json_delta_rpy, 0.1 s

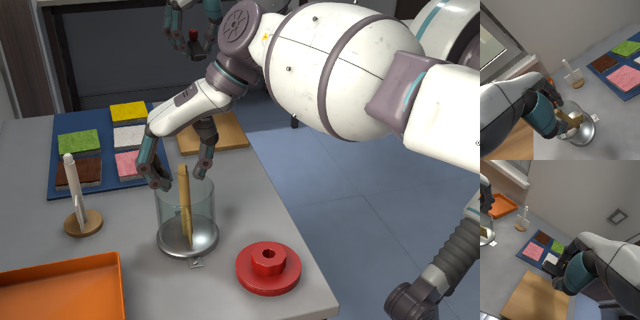R 456 -561 228, 0 -1 -100, 93 -38 0, 22, tips 22 36 153, 30 78 154, 6 78 154. L 660 -286 143, 0 0 -100, -93 36 0, 36, tips 22 -30 152, 30 -86 154, 6 -88 154. Base. Camera 966 285 599, -49 -67 -56, -80 60 0

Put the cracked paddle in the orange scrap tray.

{"right": {"grip": 0.05}, "left": {"position": {"x": -0.2, "y": -0.1, "z": -4.2}, "grip": 0.29, "thumb": {"thumb_x": -0.2, "thumb_y": -1.3, "thumb_z": 0.0}, "index": {"index_x": 0.0, "index_y": -1.2, "index_z": 0.8}}}
